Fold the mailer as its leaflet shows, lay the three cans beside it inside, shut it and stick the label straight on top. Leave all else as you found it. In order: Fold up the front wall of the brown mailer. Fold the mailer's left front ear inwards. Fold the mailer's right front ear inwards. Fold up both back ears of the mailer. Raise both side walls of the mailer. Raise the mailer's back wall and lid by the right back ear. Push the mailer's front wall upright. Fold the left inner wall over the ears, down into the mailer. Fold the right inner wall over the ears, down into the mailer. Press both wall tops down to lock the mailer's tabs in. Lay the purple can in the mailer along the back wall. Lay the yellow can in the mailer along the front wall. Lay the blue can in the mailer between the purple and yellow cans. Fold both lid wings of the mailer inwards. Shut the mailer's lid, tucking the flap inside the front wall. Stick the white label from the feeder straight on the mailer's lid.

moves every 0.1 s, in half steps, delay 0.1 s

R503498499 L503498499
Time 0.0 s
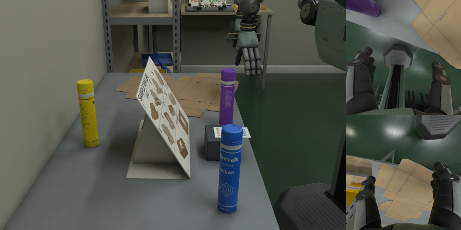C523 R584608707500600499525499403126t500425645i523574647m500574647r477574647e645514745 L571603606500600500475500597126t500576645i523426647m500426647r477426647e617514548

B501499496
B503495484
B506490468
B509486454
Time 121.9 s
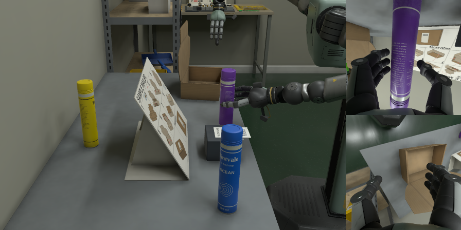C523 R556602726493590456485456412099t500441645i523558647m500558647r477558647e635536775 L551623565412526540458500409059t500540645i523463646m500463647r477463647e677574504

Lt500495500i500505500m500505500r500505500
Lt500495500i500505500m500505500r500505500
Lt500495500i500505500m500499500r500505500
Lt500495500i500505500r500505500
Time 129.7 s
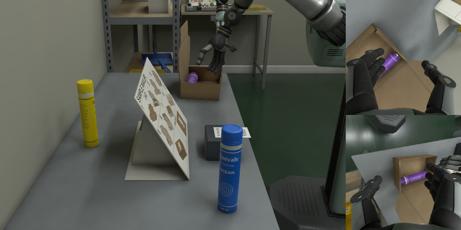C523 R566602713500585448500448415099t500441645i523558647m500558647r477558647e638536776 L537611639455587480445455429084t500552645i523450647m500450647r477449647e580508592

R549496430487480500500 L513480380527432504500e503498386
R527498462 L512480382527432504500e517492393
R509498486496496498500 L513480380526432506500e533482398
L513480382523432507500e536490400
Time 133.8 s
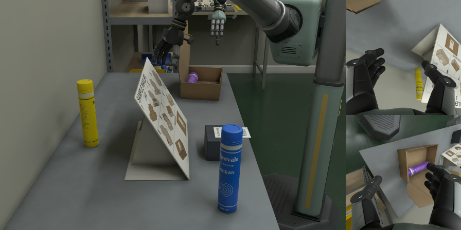C523 R557602733491582443487443419099t500441645i523558647m500558647r477558647e640538788 L488600614459591493537510407084t500552645i523450647m500450647r477450647e542519552

L411506515513558539500e502616421
L394514505505542540500e497616441
L386522484496506536500e479578488
L388530465490474531500e460530532
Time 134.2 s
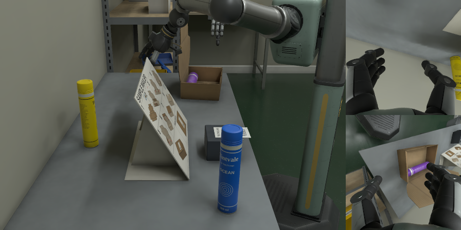C523 R557601733491582444487443419099t500441645i523558647m500558647r477558647e640538788 L465603615437577510506518402084t500552645i523450647m500450647r477450647e540540542

L401534451486450524500e442496572
L414534435483434518500e430480606
L428532419479426517500e428478630
L441528404477424516500e437490634
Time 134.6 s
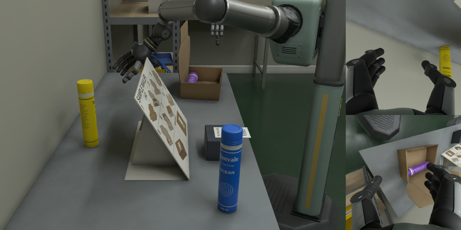C523 R557602733491582443487443419099t500441645i523558647m500558647r477558647e640538788 L446611600432567471546509412084t500552645i523450647m500450647r477450647e527537561

L461522391476430513500e451502618
L477516381477436511500e465502607
L488510375478446509500e476508584
L493506375481454508500e481522559
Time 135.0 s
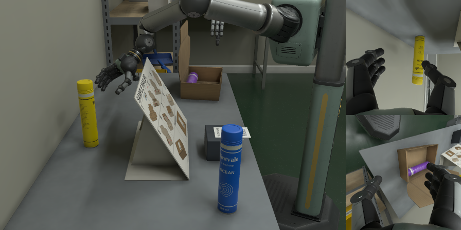C523 R557602733491582443487443419099t500441645i523558647m500558647r477558647e641538788 L439615575450554432581501441084t500552645i523450647m500450647r477450647e519537582

L495506398486470507500e486532524
L493506426491482505500e492532503
L497504459
hold
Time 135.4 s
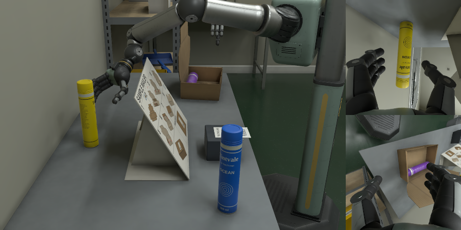C523 R557601733491582443487443419099t500441645i523558647m500558647r477558647e641537788 L438617558460547422589500455084t500552645i523450647m500450647r477450647e518542583

L503496499
hold
L500498496t500497500i500501500m500502500r500501500
L492506474t500494500i500505500m500505500r500504500e499518488
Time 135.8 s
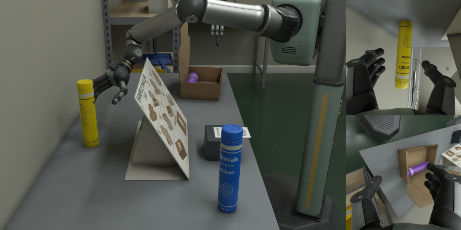C523 R558602733491582443487443419099t500441645i523558647m500558647r477558647e641538788 L437617558460547421589501455084t500551645i523450647m500450647r477450647e518543583

L482512449i500508500m500509500r500508500e499532473
L476516438i500505500m500505500r500510500e500540467
L474516439i500505500m500505500r500504500e501542470
L474514443i500504500m500504500r500504500e502542472
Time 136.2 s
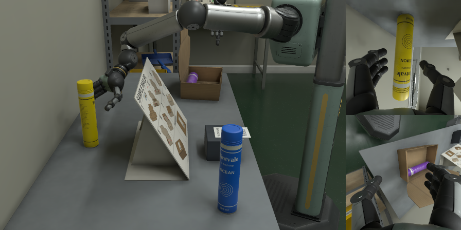C523 R557602733491582443487443419099t500441645i523558647m500558647r477558647e641538788 L433620547460547421589500455072t500547645i523456647m500457647r477457647e518548577

L477512451t500498500m500503500e505534480
L489506468t500497500e498522490
Lt500498500m500501500e502508496
Lt500492500i500504500m500505500r500504500
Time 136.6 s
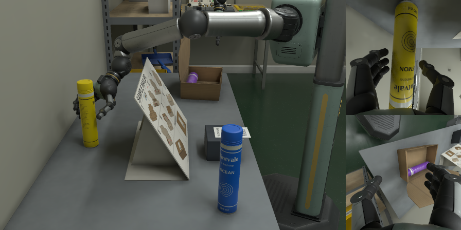C523 R557602733491582443487443419099t500441645i523558647m500558647r477558647e641538788 L429622538460547421589500455067t500545645i523459647m500459647r477460647e519554572

Lt500497500i500501500m500501500r500501500
Lt500495500i500503500m500502500r500502500
Lt500501500i500499500m500498500r500499500
Lt500501500
L504496502
hold
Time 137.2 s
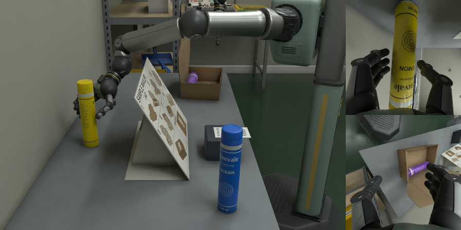C523 R557602733491582443487443419099t500441645i523558647m500558647r477558647e641538788 L429622539460547421589501455063t500541645i523461647m500460647r477461647e519554572

hold
L504498502
hold
Lt500496500i500504500m500504500r500504500
Lt500495500i500505500m500505500r500505500
Li500505500m500505500
Lt500495500i500505500m500505500r500505500
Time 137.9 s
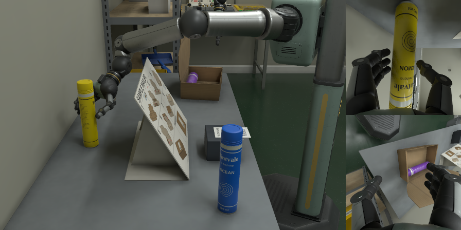C523 R557602733491582443487443419099t500441645i523558647m500558647r477558647e641538788 L429622539460547421589501455056t500538645i523464647m500464647r477465647e519554572

Lt500495500i500505500m500505500r500505500
Lt500495500i500505500m500505500r500506500
Lt500495500i500505500m500505500r500506500
Lt500500501i500505500m500499500r500506500
Lt500499500i500501500m500501500r500501500
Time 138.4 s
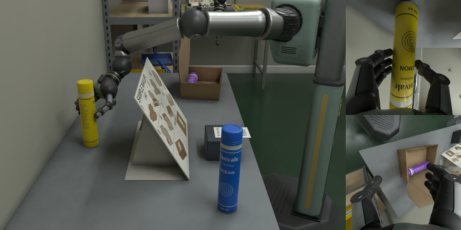C523 R557602733491582443487443419099t500441645i523558647m500558647r477558647e641538788 L429622539460547421589501455048t500534645i523470647m500468647r477470647e519554572

Lt500487497i500506498m500507498r500506498
Lt500473492i500512497m500514497r500512497
Lt500465486i500517495m500518495r500518494
L506486510498502499500t500467488r500518495
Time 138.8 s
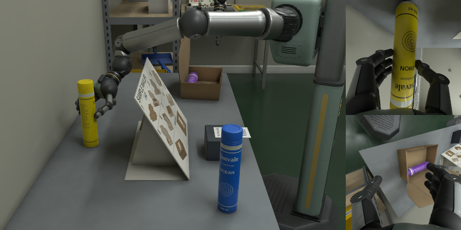C523 R557602733491582443487443419099t500441645i523558647m500558647r477558647e641538788 L429622539460547421589501455046t500533645i523471646m500469646r477471647e519554572

L510466529498506499500t500467487i500518495m500519495r500519494e502494490
R501498507 L520454560496512500500e505484489
R496498518 L533458593494522499500e504464502
R494500522 L540466616492530498500e501438525
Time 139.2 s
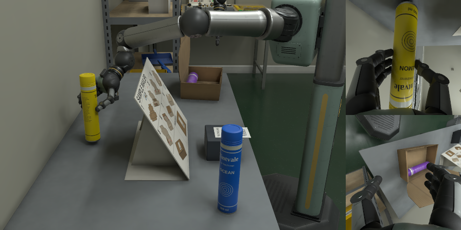C523 R557601734491582443487443419099t500441645i523558647m500558647r477558647e640537788 L431616548455546424586499448045t500532644i523471646m500469646r477471647e521549569

R498500514 L545478621492534494500e501428540
L550486614492536489500e504434539
L556490615493542486500e506444529
R503498499 L562490613496546480500e511456510
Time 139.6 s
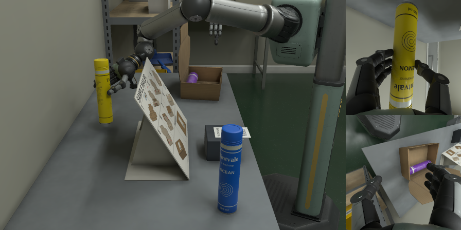C523 R556602737491582443487443419099t500441645i523558647m500558647r477558647e640537787 L441612574437545436568491427045t500532644i523471646m500469646r477471647e522535575

L566490613497548474500e517460492
L572488600500550467500e523470469
L585486591503552457500e533472445
L600484574506550450500e540480430
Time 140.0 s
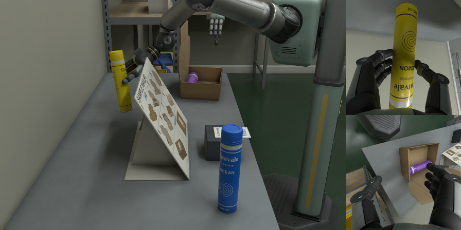C523 R556602737491582443487443419099t500441645i523558647m500558647r477558647e640537787 L455610598429558461534479408045t500532644i523471646m500469646r477471647e527527568

L613484551509544444500e544488426
L622482531509538443500e545496428
L625482512509530443500e541502437
L624482499508524442500e538496452
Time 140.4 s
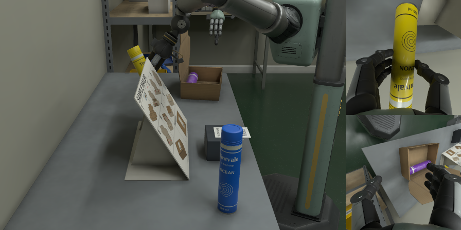C523 R556602736491582443487443419099t500441645i523558647m500558647r477558647e640537787 L481608609450585485495479402045t500532644i523471646m500469646r477471647e537526552

L621484493504518444500e535482468
L625484488501518445500e534472479
L629486488501518445500e533470487
L631486493500520445500e523470498
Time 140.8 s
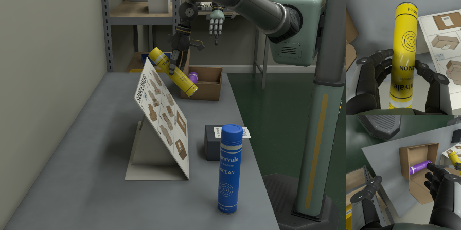C523 R556602736491582443487443419099t500441645i523558647m500558647r477558647e639537787 L507605607485598492473488404045t500532644i523471646m500469646r477471647e545522545

L628490501497526445500e507474512
L620494523495536449500e487466542
L609500554492550452500e463452587
L589504584491562458500e448444633
